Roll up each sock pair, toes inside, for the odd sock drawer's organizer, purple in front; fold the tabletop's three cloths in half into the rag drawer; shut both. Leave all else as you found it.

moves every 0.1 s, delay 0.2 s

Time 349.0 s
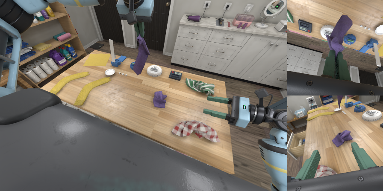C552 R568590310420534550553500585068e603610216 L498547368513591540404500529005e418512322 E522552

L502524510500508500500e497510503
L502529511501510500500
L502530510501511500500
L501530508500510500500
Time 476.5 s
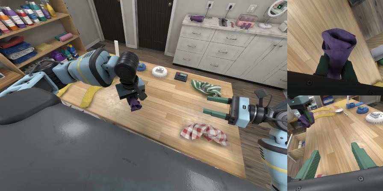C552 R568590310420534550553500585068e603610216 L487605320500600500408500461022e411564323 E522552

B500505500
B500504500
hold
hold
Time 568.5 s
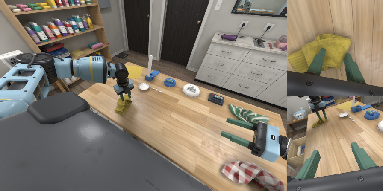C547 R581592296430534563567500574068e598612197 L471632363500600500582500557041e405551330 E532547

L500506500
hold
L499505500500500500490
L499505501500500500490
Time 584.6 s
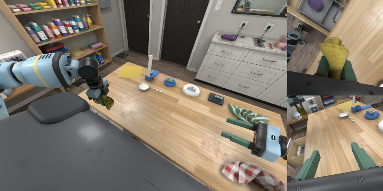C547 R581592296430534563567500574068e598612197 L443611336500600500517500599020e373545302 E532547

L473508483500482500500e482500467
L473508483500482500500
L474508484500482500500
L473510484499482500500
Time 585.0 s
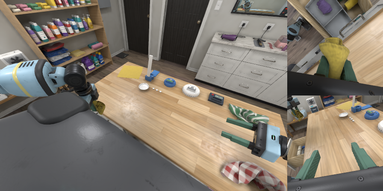C547 R581592296430534563567500574068e598612197 L433614330500600500493500600020e367545291 E532547

L476513485500483500500
L481519487501484499500
L487529489502484497500e496500482
L492536491503484497500e498504490
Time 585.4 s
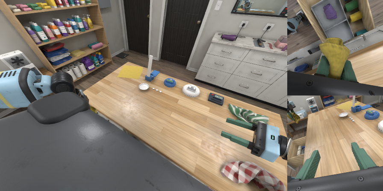C547 R581593296430534563567500574068e598612197 L422619323500600500467500594020e362544278 E532547

L495540493503485496500
L496542494503485496500
L496543493503485496500
L496542493504485496500e504502515
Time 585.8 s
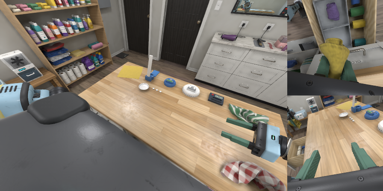C547 R581592296430534563567500574068e598612197 L418633319504600504445499584020e361544273 E532547

L496542493504485496500e507501524
L497542494504486496500e510502532
L498541495504487496500e513506536
L498540495503487496500
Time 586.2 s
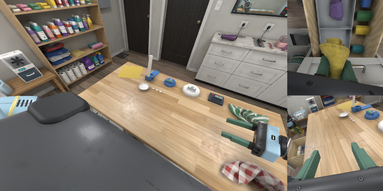C547 R581592296430534563567500574068e599612197 L416655315509599512426498567020e364545285 E532547

L500536500503490496500
L502531505504494497500
L504530507504496497500
L506533509504498497500e527523532
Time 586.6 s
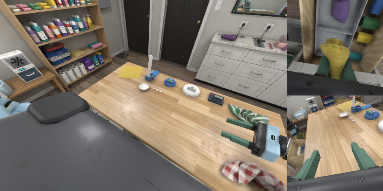C547 R581592296430534563567500574068e599612197 L415671314512598518417499555020e373551301 E532547

L508535512505499497500e524530522
L509537512505499497500e520535513
L509535512505500496500e516534505
L507532511505500497500e514532501
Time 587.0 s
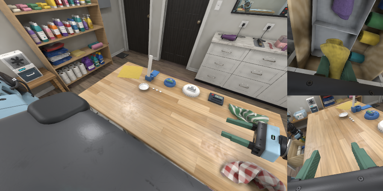C547 R581592296430534563567500574068e598612197 L418687318515596525415500553020e384564312 E532547

L507528509504500498497
L504519506503500498496
L502510505
hold
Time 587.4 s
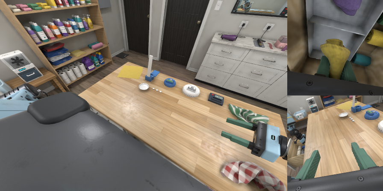C547 R581592296430534563567500574068e598612197 L421699322519594530415500553018e388574312 E532547

L501501500
hold
hold
hold
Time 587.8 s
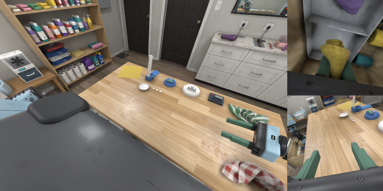C547 R581592296430534563567500574068e598612197 L421702323520593531416500553018e389576312 E532547

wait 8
L500500500500499500500
hold
hold
hold
hold
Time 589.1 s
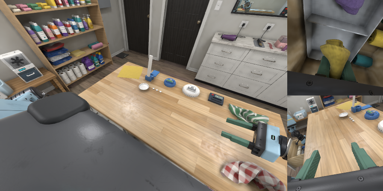C547 R581592296430534563567500574068e598612197 L421702323520593532415500553018e389576312 E532547

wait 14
L501503502
L503506505
L506510509
L507514512
L508517513
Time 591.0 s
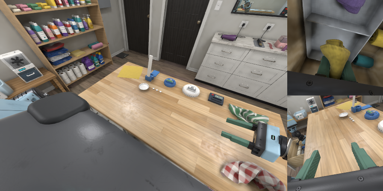C547 R581592296430534563567500574068e598612197 L422704325520593532415500553018e390577312 E532547

L508518514
L509519515
L509519514e518517502
L508519512e518517500
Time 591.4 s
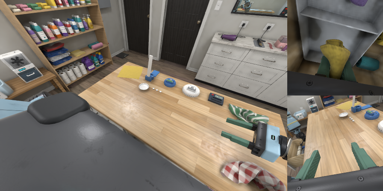C547 R581592296430534563567500574068e598612197 L426712331520593531415500553018e397586313 E532547

L506518510
L504518508
L503519505
L502518504
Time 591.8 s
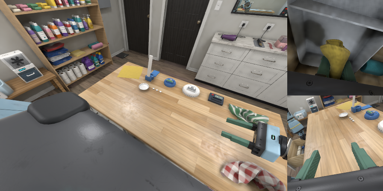C547 R581592296430534563567500574068e598612197 L429721336520593531415500553018e404594312 E532547

L502518503
L502517503
L502516503
L501514503500500500500
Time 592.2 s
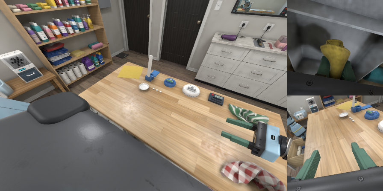C547 R581592296430534563567500574068e598612197 L430729337520593531415500553018e409602306 E532547

L500512501499500501500
L499510500
L500508500499500501500
L499506500
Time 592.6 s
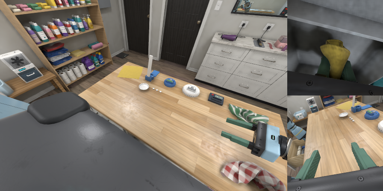C547 R581592296430534563567500574068e599612197 L431733338519593530415500553018e411607301 E532547

L500503501
L499502499499500500500
hold
hold
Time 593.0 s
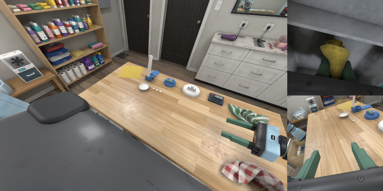C547 R581592296430534563567500574068e598612197 L431736338519594529415500553018e413611296 E532547

hold
L500500500500499500493
hold
L500499501
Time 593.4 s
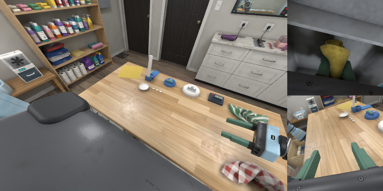C547 R581592296430534563567500574068e598612197 L430736338518594529415500553016e413611296 E532547

hold
L500500501500500500522
L500500500
hold
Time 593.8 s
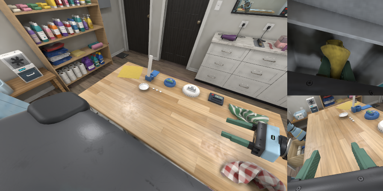C547 R581592296430534563567500574068e598612197 L430735338518594529415500553022e413611297 E532547

hold
L500500500500500500523
hold
hold
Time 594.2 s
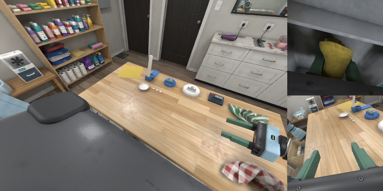C547 R581592296430534563567500574068e598612197 L430735338518594529415500553052e413611297 E532547

hold
hold
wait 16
L500499500
hold
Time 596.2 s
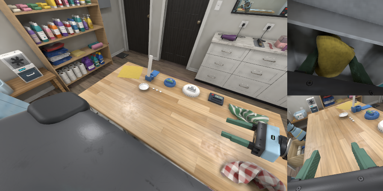C547 R581592296430534563567500574068e598612197 L430735338518594529415500553061e413611297 E532547

L500500500
hold
hold
hold
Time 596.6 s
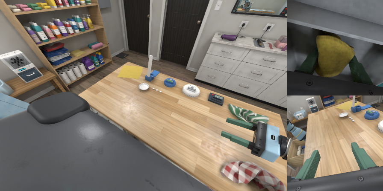C547 R581592296430534563567500574068e598612197 L430735338518594529415500553061e413611297 E532547

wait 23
L500500500500500500520
L500499500
L501497500501500500528
L501493500e495490511
L499489498e491486514
L497486496501501499500e488482516
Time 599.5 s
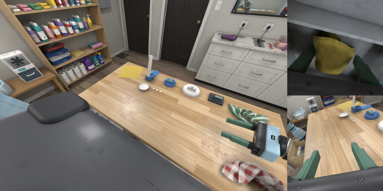C547 R581592296430534563567500574068e598612197 L431734338518594530415500553089e412608300 E532547

L497484495e487481516
L497482495501500499500
L496480495
L495477493
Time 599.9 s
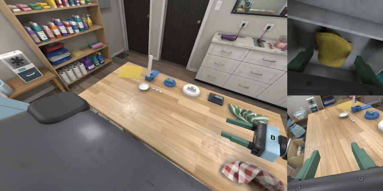C547 R581592296430534563567500574068e598612197 L430728336519593531415500553089e407600307 E532547

L495475491
L494474489
L493473488
L492472489e482474505
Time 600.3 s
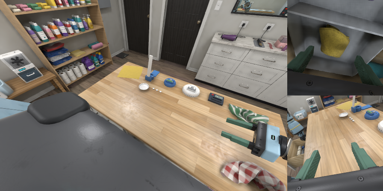C547 R581592296430534563567500574068e598612197 L427718333519593531415500553089e399589311 E532547

L492472489e483474504
L493473488499500500500e484475502
L491473486498500501500
L491474485497500502500
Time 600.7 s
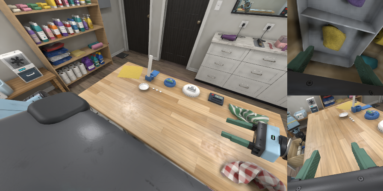C547 R581592296430534563567500574068e598612197 L424705327519593531415500553089e391578313 E532547

L490475485496500502500
L491476486496500502500
L491477486496500502500
L494483489497500502500
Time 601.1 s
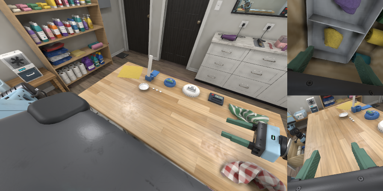C547 R581592296430534563567500574068e598612197 L420694321517595527415500553089e384567311 E532547

L496489493
L498495497
hold
hold
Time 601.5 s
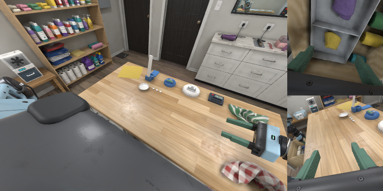C547 R581592296430534563567500574068e598612197 L417687317514596524415500553089e381562309 E532547

L497498495499500500492
L494495488498500501468
L489490479497500502500
L486487471496500502462
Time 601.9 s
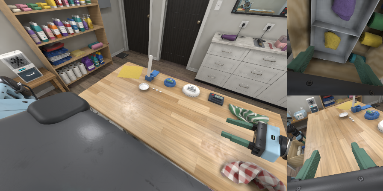C547 R581592296430534563567500574068e598612197 L417687316515596523415500553081e380562309 E532547

L483485466496500503500
L482484464496500503466
L481485462496500503500
L482487462496500502485
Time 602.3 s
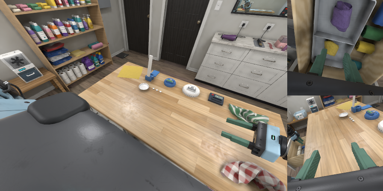C547 R581592296430534563567500574068e598612197 L410680303511598517415500553022e374554303 E532547

L483491462497500501500
L484495461498500501500
L484498460
L484500460
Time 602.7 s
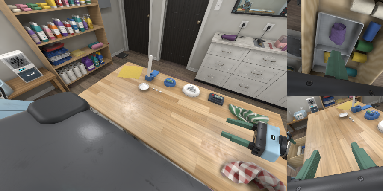C547 R581592296430534563567500574068e598612197 L402675286508599513415500553000e372551299 E532547

L484501460
L484501459e501516498
L484500460e500518494
L483501456e499520492
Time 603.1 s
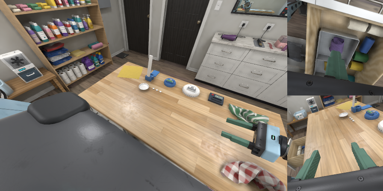C547 R581592296430534563567500574068e598612197 L395675269507599512415500553000e372556300 E532547

L484502458
L486504464501500500500
L488507469502500499500
L491510474502500499500
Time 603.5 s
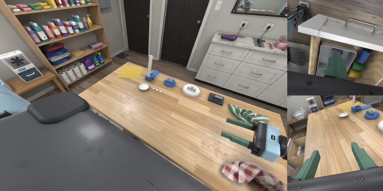C547 R581592296430534563567500574068e598612197 L389675251508599512415500553000e373566296 E532547

L493513478502500498500
L494513481503500498500e500520483
L495510487
L496506492501500500500
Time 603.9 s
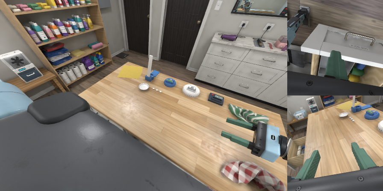C547 R581592296430534563567500574068e598612197 L385680240510598516415501553000e374577290 E532547

L499503497
hold
hold
L501504501501500500500
